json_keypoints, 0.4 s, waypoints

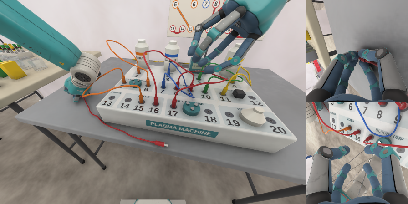R 388 -104 974, 0 60 -80, -72 -55 -42, 39, tips 0 -26 123, 27 0 124, 0 26 123, -27 0 123. L 531 349 778, 31 68 -67, 46 -72 -52, 6, tips 0 13 121, 4 0 123, 0 -6 123, -15 0 121. Base. Head 0 41. Camera 161 0 1050, 75 0 -66, 0 -100 0
{"right": {"points": [388.4, -176.2, 1070.1, 409.8, -87.8, 986.4, 367.0, -120.8, 961.7], "thumb": [0.0, -26.5, 123.3], "index": [26.9, 0.0, 123.6], "middle": [0.0, 26.3, 123.2], "ring": [-26.7, 0.0, 123.1]}, "left": {"points": [494.2, 267.6, 858.2, 537.0, 340.0, 771.7, 525.2, 358.4, 784.9], "thumb": [0.0, 12.9, 120.8], "index": [3.6, 0.0, 123.2], "middle": [0.0, -6.1, 122.5], "ring": [-14.8, 0.0, 120.8]}, "base": [0.0, 0.0, 0.000], "head": [0.001, 0.716]}

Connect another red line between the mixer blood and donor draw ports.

{"right": {"points": [387.8, -174.6, 1071.5, 408.9, -87.0, 986.8, 366.3, -120.7, 962.3], "thumb": [0.0, -26.6, 123.3], "index": [27.0, 0.0, 123.6], "middle": [0.0, 26.4, 123.2], "ring": [-26.8, 0.0, 123.1]}, "left": {"points": [494.4, 267.5, 860.2, 535.7, 342.0, 775.1, 526.5, 356.4, 785.5], "thumb": [0.0, -1.5, 111.9], "index": [-24.5, 0.0, 99.7], "middle": [0.0, 20.6, 101.6], "ring": [8.0, 0.0, 106.3]}, "base": [0.3, 0.0, -0.001]}
